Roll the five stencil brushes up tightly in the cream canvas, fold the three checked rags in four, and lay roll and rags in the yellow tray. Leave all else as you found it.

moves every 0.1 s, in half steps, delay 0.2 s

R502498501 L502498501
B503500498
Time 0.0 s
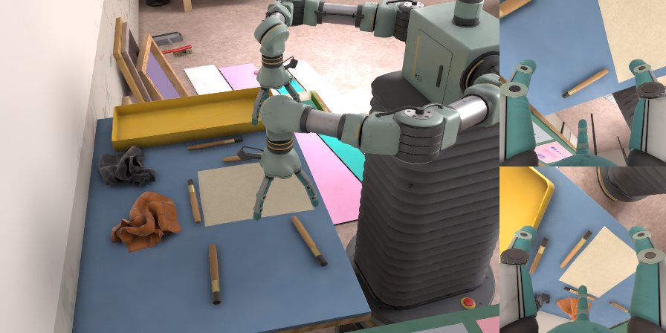C539 R505703570500600500526500404142t500418647i571541647m429541647e524653638 L506706476500600500474500596142t500582647i571459647m429459647e571644449

B512499495
R500498500 L502498501 B523498490
B533496485
B540495481
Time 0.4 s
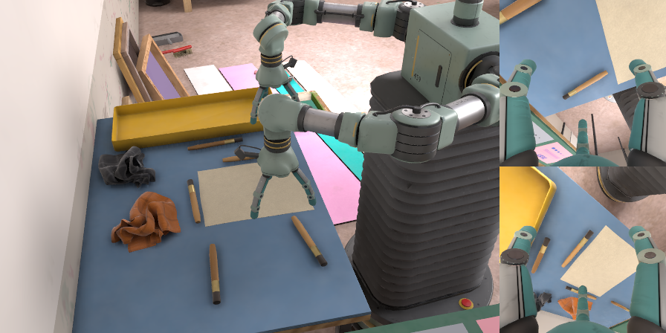C539 R503702571500600500525500403142t500418647i571541647m429541647e522653638 L503705477499600500475500597142t500582647i571459647m429459647e568644449

B543495480
B542495480
B538496482
B531497485
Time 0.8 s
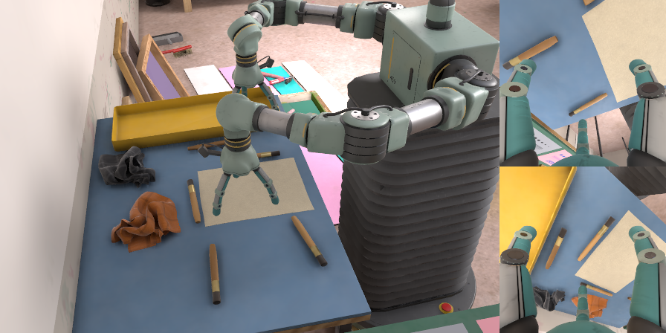C539 R485704576501600500520500402142t500418647i571541647m429541647e511653641 L479707482500600500480500598142t500582647i571459647m429459647e546645451

B521498490
B510499495
hold
L507494499
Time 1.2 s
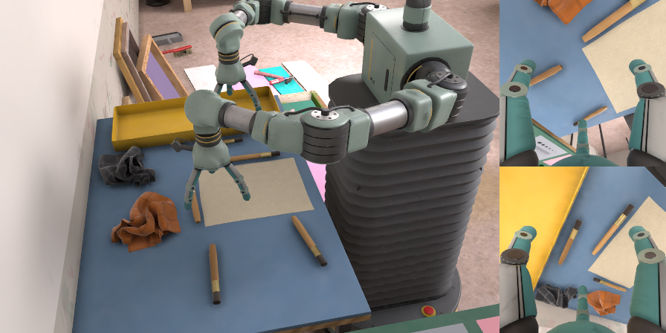C539 R474703580501600500516500401142t500418647i571541647m429541647e501653645 L465706486500600500484500599142t500582647i571459647m429459647e529644452

hold
hold
hold
hold
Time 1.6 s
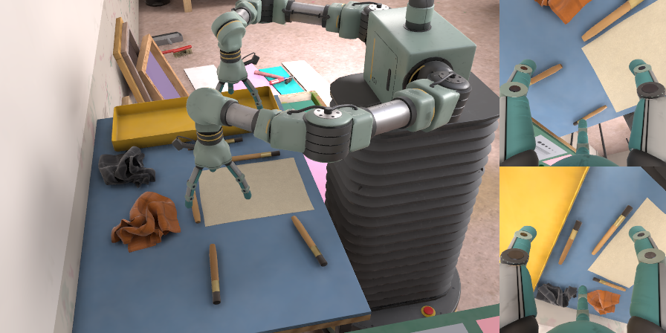C539 R476702580500600500516500401142t500418647i571541647m429541647e501653645 L466705486500600500484500599142t500582647i571459647m429459647e528644452

hold
hold
hold
hold
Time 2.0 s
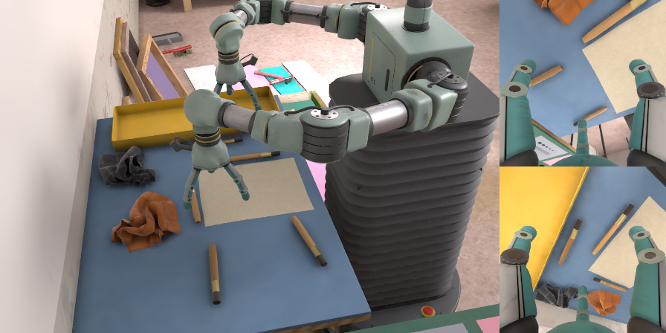C539 R475703580500600500516500401142t500418647i571541647m429541647e500653645 L465706486500600500484500599142t500582647i571459647m429459647e527644452

hold
R504500497t500502500i498499500m502499500 L502500496500494500500t500497500i498501500m502501500
R506504494t500511500i491495500m509495500 L503502490500488500500t500489500i490506500m510506500
R509508491t500512500i490494500m510494500 L503506481500480500500t500488500i490506500m510506500
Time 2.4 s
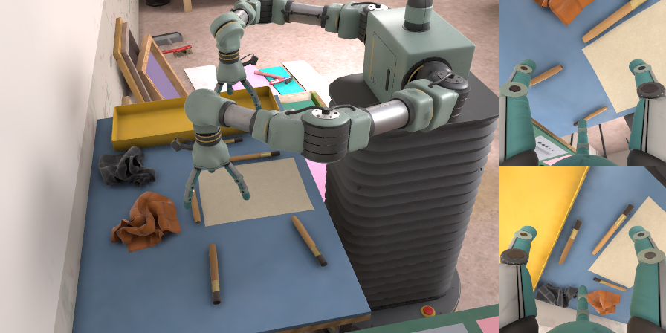C539 R475703580500600500516500401142t500418647i571541647m429541647e500653645 L465706486500600500484500599142t500582647i571459647m429459647e528644452

R511512488t500510499i491495499m509495499 L504510477500472500500t500490500i491505500m509505500
R512514486t500507499i491495499m509495499 L502512471500466500500t500493500i491505500m509505500
R511516483t500505500i490494500m510494500 L503514470500462500500t500495500i490506500m510506500
R512516482t500505500i489494500m511494500 L502514467500462500500t500495500i491505500m509505500
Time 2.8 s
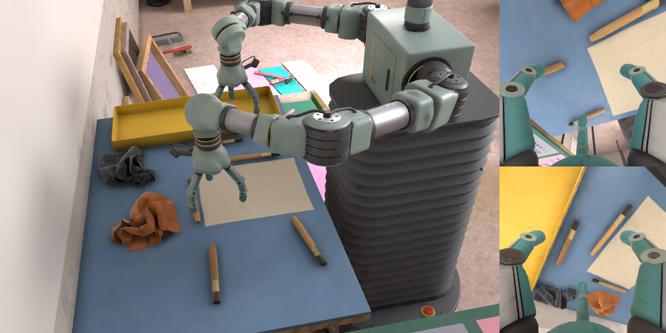C539 R476705578500600500516500401120t500432646i559534647m441534647e500654644 L465707483500600500471500596121t500568647i559466647m441466647e528645451

R512518482t500506500i489494500m511494500 L502516467500460500500t500494500i491505500m510505500
R514518483t500508500i490494500m510494500 L502514467499460502500t500493500i490506500m510506500
R514518483t500508500i490494500m510494500 L502514467499460502500t500492500i490506500m510506500
R514516483t500509500i490494500m510494500 L504514468500460500500t500492500i490506500m510506500
